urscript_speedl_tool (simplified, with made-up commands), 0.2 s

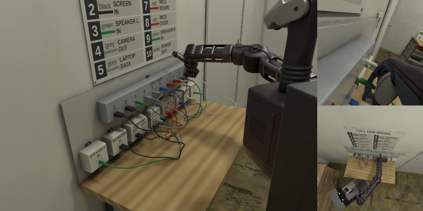R 114 362 1158, -34 91 21, 53 0 85, 1, tips 14 28 91, 16 46 92, 6 37 53, -9 37 47, -19 35 43. Base. Camera 1422, -2 40 92, 100 5 0

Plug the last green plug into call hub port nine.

speedl(in_tool([0.005, 0.006, 0.002, 0.03, 0.00, -0.05]), a=5)
rq_move(255)
set_thumb([-0.005, -0.025, 0.016])
set_index([-0.005, 0.020, 0.020])
set_middle([0.000, 0.000, 0.000])
set_ring([0.000, 0.000, 0.000])
set_little([0.000, 0.000, 0.000])
set_base([0.000, 0.000, 0.00])
